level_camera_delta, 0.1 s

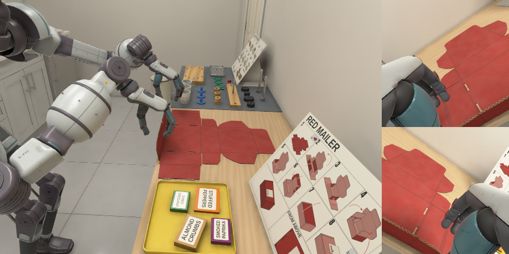R -112 480 869, 3 100 0, 100 -3 -4, 50, tips 21 23 153, 29 94 155, 6 93 155. L -91 479 1190, 5 100 -2, -100 5 5, 50, tips 21 -23 153, 30 -93 155, 6 -93 154. Base. Camera 1460, 1 47 88, 100 -3 0

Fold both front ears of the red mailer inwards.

R500501500500500500501t500501500m500500500 L496503502501500501501t499500500m499501500 B500500500
